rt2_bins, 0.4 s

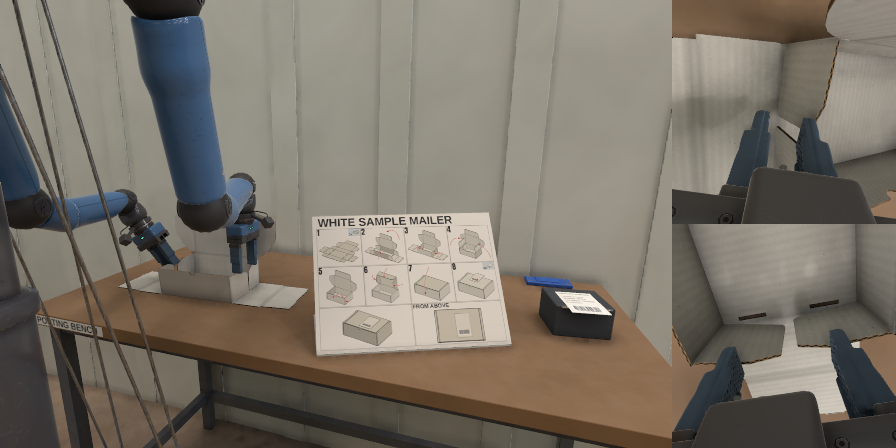R 492 -105 939, -2 0 -100, 100 -6 -2, 72. L 518 160 917, 20 -46 -86, -17 -89 43, 25. Base. Camera -478 -611 1296, 95 23 -22, 24 -97 -1

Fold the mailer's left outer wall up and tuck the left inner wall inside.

0 128 128 128 128 128 128 60 130 144 135 151 126 134 189 128 128 128
